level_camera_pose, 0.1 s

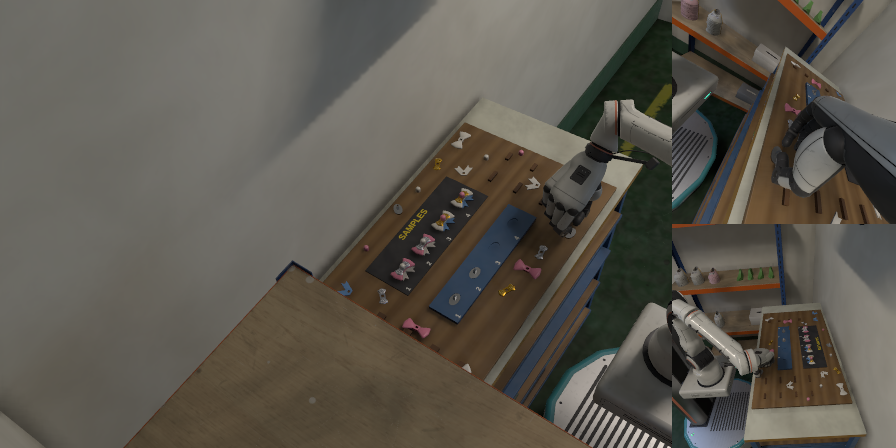R 411 1459 1064, -5 100 -5, -75 -6 -66, 2, tips 24 49 155, 25 84 157, 9 61 105, -14 57 94, -30 56 85. Base. Camera 2332, -9 79 61, 99 12 0
R603865516495600495425494434002t500500500i500500500m500500500r500500500l500500500 B500500500

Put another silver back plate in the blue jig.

R603867516496600496426494433000t500502499i500497499m500501500r500501500l500500499
